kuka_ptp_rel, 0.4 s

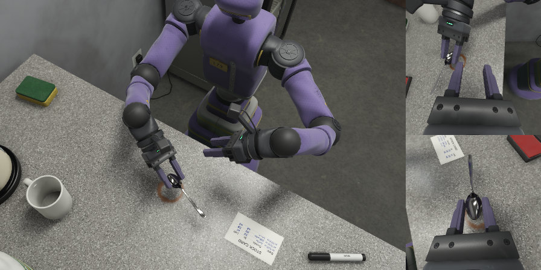R joints 81 5 -36 65 -110 72 -32, 523 75 976, 33 78 -54, 94 -34 8, 28. L joints 88 53 -43 91 -64 80 -55, 430 125 1042, 24 -81 -54, -94 -6 -33, 34. Torso joints 243. Camera 803 267 1786, -45 -21 -87, -50 86 6

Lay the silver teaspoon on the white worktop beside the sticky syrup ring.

R: PTP_REL {A1 -0.30, A2 -6.32, A3 -2.82, A4 -11.25, A5 -4.60, A6 -8.44, A7 2.61}
R: GRIP(25.2)
L: PTP_REL {A1 0.02, A2 0.14, A3 0.04, A4 0.40, A5 0.03, A6 -0.07, A7 0.30}
